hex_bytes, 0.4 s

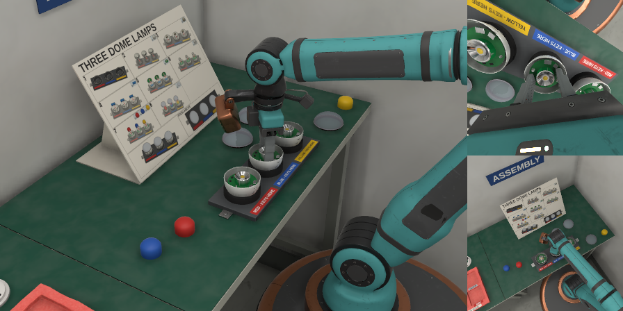R 75 752 1115, 0 100 0, 16 0 -99, 42. Camera 1612, 0 57 82, 100 0 0

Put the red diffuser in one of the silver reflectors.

7FE8057A4800800800A24
